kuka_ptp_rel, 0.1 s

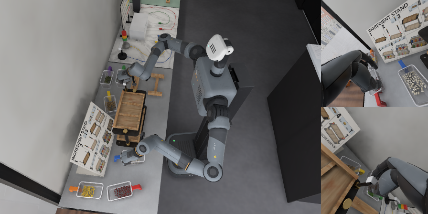R joints 50 62 -57 120 36 -96 71, 572 -224 311, -8 -27 -96, 97 -24 -2, 17, tips 17 29 124, 25 62 125, 6 62 124, -14 43 56. L joints 17 72 -30 119 39 -64 56, 566 318 254, 0 1 -100, -99 -11 0, 20, tips 17 -21 124, 26 -72 125, 6 -44 74, -13 -40 67. Torso joints 792. Base. Camera 488 742 1462, -10 -54 -84, -99 12 5

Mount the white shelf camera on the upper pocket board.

R: PTP_REL {A1 -0.20, A2 -0.05, A3 -0.15, A4 -0.08, A5 -0.26, A6 0.21, A7 0.09}
R: GRIP(1.5)
L: GRIP(20.0)
